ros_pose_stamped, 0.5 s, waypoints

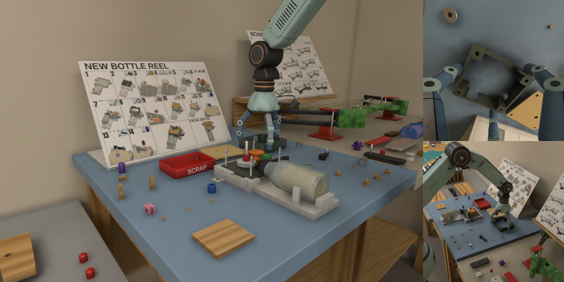R 527 3 28, 1 0 -100, -1 100 0, 117, tips 0 -68 146, 58 33 146, -56 32 146. Base. Camera -22 610 243, 77 -58 -26, -60 -80 -1
pose: {position: {x: 0.5272, y: 0.0029, z: 0.0278}, orientation: {x: -0.007, y: 1.000, z: 0.001, w: 0.006}}
gripper: {position: 0.1166}
thumb: {thumb_x: 0.0000, thumb_y: -0.0675, thumb_z: 0.1464}
index: {index_x: 0.0581, index_y: 0.0330, index_z: 0.1465}
middle: {middle_x: -0.0559, middle_y: 0.0322, middle_z: 0.1462}
base: {forward: 0.0000, left: 0.0000, turn_left: 0.000}

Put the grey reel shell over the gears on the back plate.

pose: {position: {x: 0.5272, y: 0.0029, z: 0.0549}, orientation: {x: -0.002, y: 1.000, z: 0.000, w: 0.007}}
gripper: {position: 0.0987}
thumb: {thumb_x: 0.0000, thumb_y: -0.0604, thumb_z: 0.1475}
index: {index_x: 0.0468, index_y: 0.0278, index_z: 0.1475}
middle: {middle_x: -0.0451, middle_y: 0.0263, middle_z: 0.1472}
base: {forward: 0.0000, left: 0.0002, turn_left: 0.000}
